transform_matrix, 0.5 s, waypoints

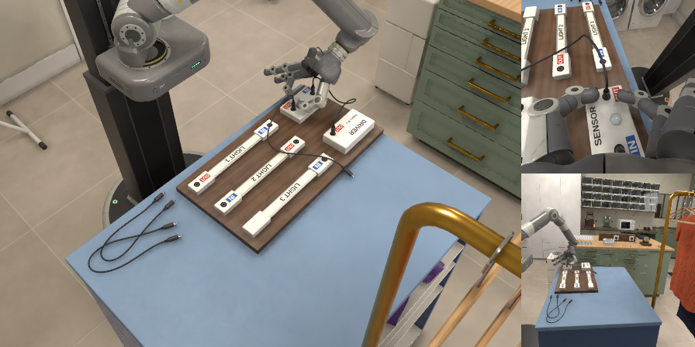R 424 231 927, -18 -79 -58, -97 23 -2, 27, tips 0 -26 158, 30 125 156, 0 24 160, -30 126 155. Base. Camera 1172 -620 1988, -46 43 -77, 72 70 -3
matrix: -0.150 -0.973 -0.177 0.424 -0.564 0.231 -0.793 0.231 0.812 -0.019 -0.584 0.927; gripper: 0.027; thumb: 0.000 -0.026 0.158; index: 0.030 0.125 0.156; middle: 0.000 0.024 0.160; ring: -0.030 0.126 0.155
base: 0.000 0.000 0.000

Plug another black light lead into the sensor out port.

matrix: -0.150 -0.973 -0.177 0.423 -0.564 0.231 -0.793 0.223 0.812 -0.019 -0.583 0.926; gripper: 0.025; thumb: 0.000 -0.024 0.158; index: 0.030 0.125 0.157; middle: 0.000 0.022 0.160; ring: -0.030 0.124 0.157
